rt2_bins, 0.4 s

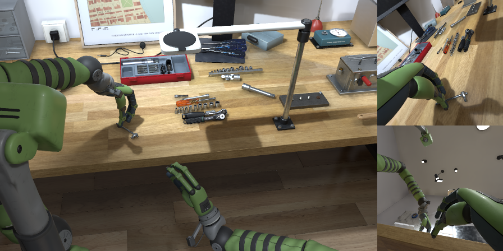R 423 131 790, 16 96 22, -10 -21 97, 26, tips 15 21 147, 23 62 144, 6 61 143. L 470 366 840, -8 -1 -100, -99 -8 8, 17, tips 15 -25 147, 23 -57 143, 6 -57 143. Camera -140 -351 1628, 60 45 -66, 60 -80 0

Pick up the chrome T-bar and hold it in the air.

0 128 128 128 128 128 128 199 128 128 128 128 128 128 128 128 128 128 129 128 128 128 125 219 128 128 128 128 128 128 128 128 128
